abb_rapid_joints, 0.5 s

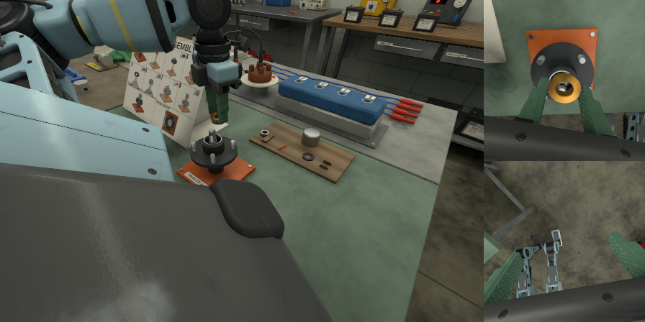R joints 10 137 42 101 134 -92 37, 445 -297 315, 0 0 -100, 0 -100 0, 110. L joints 87 114 -42 122 110 -97 25, 290 517 182, 0 0 -100, 19 -98 0, 39. Torso joints 350. Base. Head 67 42. Camera 166 77 438, 29 69 -67, 92 -39 0
T_ROB_R: MoveAbsJ [10.0,136.8,42.0,100.6,134.2,-91.8,37.3], vmax, fine, tool0;
T_ROB_R: g_MoveTo 110.0;
T_ROB_L: MoveAbsJ [87.1,114.1,-42.2,121.5,109.8,-96.8,25.2], vmax, fine, tool0;
T_ROB_L: g_MoveTo 38.7;
Set_torso [350.2];
Set_base [0.0,0.0,0.0];
Set_head [67.2,41.9];

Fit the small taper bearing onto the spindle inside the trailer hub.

T_ROB_L: MoveAbsJ [89.0,118.7,-47.6,126.0,109.9,-92.2,24.2], vmax, fine, tool0;
T_ROB_L: g_MoveTo 28.8;
